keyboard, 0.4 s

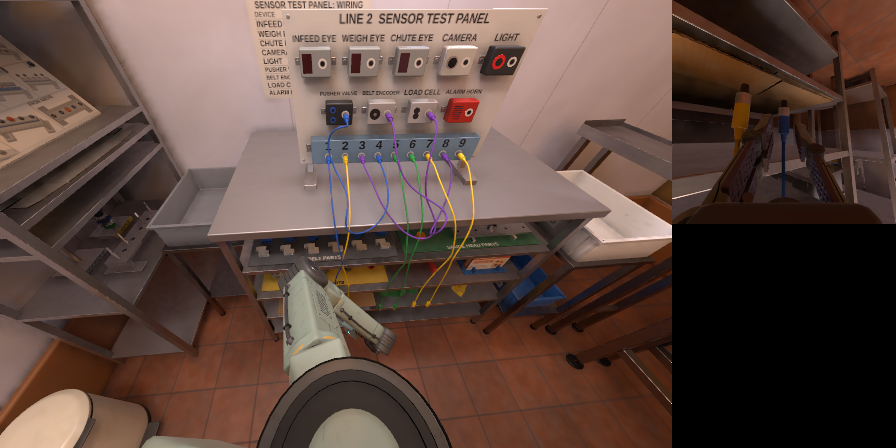R 1 889 393, -61 51 61, -70 1 -71, 28. Base. Head 10 45. Camera 1313, 0 71 71, 100 0 0

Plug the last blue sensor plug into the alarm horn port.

> a2 f1 w2
